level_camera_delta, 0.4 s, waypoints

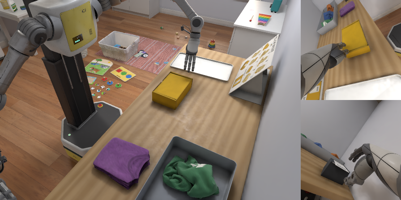R -484 770 293, 66 58 -48, 47 -81 -34, 63, tips 12 10 134, 25 89 136, 7 91 135, -11 43 71. L 249 740 1173, 4 98 20, 22 -21 95, 39, tips 30 -105 101, 29 -155 105, 5 -165 111, -19 -156 106. Base. Camera 1633, 0 68 73, 100 0 0

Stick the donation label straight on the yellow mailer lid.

R519520489499501500473t502515500i500488500m500488500r500500500 L500500500500500500499t500500501m500500500r500499499 B500500500
